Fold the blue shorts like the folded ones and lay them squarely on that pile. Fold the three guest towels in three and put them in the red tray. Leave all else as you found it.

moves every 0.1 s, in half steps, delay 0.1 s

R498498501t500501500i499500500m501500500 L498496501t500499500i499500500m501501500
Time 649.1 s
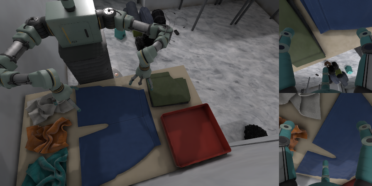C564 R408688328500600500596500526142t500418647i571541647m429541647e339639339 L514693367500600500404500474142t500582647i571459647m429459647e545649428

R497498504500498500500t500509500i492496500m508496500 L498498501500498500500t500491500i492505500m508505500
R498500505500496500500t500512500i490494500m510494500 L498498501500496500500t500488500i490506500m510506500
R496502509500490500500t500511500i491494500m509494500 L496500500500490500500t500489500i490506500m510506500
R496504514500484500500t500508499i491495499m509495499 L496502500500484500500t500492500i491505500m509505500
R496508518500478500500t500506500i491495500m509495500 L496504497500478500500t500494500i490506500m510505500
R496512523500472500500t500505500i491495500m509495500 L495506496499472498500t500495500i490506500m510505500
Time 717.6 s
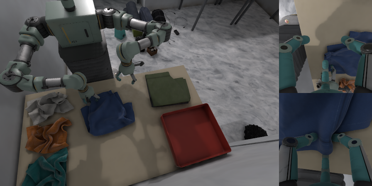C564 R429719344509600497402509517032t500471646i520512647m483510647e355649338 L489686368500600500571499430081t500548647i542476647m458475647e539636416

R503504501i494496499m505497500
Ri494496499m505497500
Ri494496499m506497500
Ri494496499m506497499
Ri494497499m507496499
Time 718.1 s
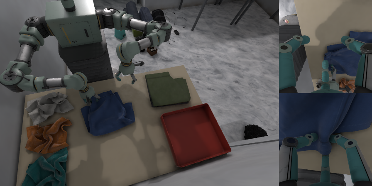C564 R430719343509600498402509517022t500472646i513508647m489506648e355649338 L489686368500600500571499430081t500548647i542476647m458475647e539636416

R498506501i494497500m507496499
Ri494497499m507496499
R498504501i493497499m507496499
Ri492496498m508496498
Rt500503500i491496496m509495495
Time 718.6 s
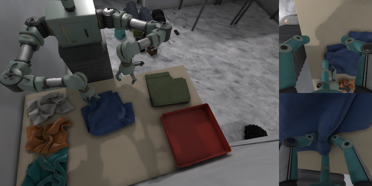C564 R430719343508600498402509517016t500471646i511505649m493503649e356649338 L489686368500600500571499430081t500548647i542476647m458475647e539636416

Rt500514495i478489485m522488484
Rt500524490i467484473m532483472
Rt500525488i464483469m535483468
Rt500520490i465486471
hold
hold
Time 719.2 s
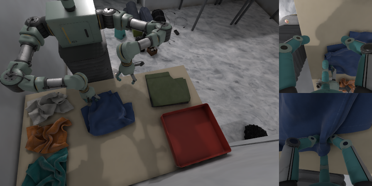C564 R430719343508600498402509517008t500479644i509500647m494498647e356649338 L489686368500600500571499430081t500548647i542476647m458475647e539636416

R496496502
R495492503501502502500
R495482503503504501500
R496470502503506501500
R497456499503510501500
R498446496504512503500
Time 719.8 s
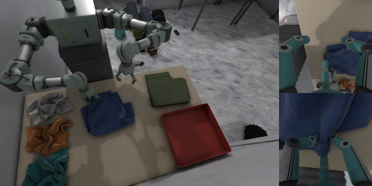C564 R430716343508600499402508520008t500479643i509500647m494498647e356648338 L489686368500600500571500430081t500548647i542476647m458475647e539636416

R497440495504514503500
R496440493504514503500
R496438493504514503500
R496438493504514503500
R497440490504516500500
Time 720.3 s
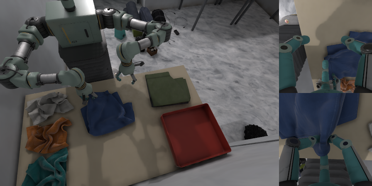C564 R429704342506600501405505530008t500480643i510500647m494498647e356640338 L489686368500600500571499430081t500548647i542476647m458475647e539636416

R496440489505520497500
R496442484505522493500
R495442482507524492500
R496442480506524490500
R497442477506526490500
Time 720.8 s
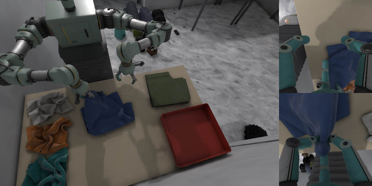C564 R429691339510599504411507545008t500480643i510499647m495498647e353634339 L489686368500600500571499430081t500548647i542476647m458475647e539636416

R497442474506526490500
R497444474507524492500
R497444474506524490500
R497444474506524490500
R500442475506526490500
